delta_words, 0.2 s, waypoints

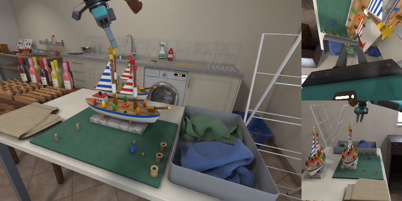R -141 30 598, 37 92 8, -23 1 97, 28. Base. Camera 443, 2 40 92, 100 -5 0

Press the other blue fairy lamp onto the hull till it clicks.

R right 19 down 39 near 34 tipaway 2 ccw 11 tipright 3 B500500500
